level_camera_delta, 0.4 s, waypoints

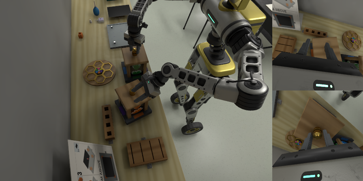R -14 768 782, 0 100 0, 85 0 -53, 37. L -7 716 433, -69 71 -13, -19 0 98, 50. Base. Camera 972, -1 84 54, 100 1 0

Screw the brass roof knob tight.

R500500500500500500499 L499500500 B500500500
